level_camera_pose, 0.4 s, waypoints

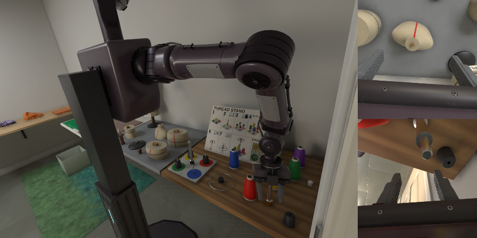R 255 539 482, -5 99 -15, 96 1 -28, 54. L -273 353 1284, 0 100 0, -73 0 68, 110. Base. Camera 645, -5 37 93, 99 14 0
R564635370495599485596501472054 L432588571500600500427500568110 B500500500

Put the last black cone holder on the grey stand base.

R579642363496599484598500479054
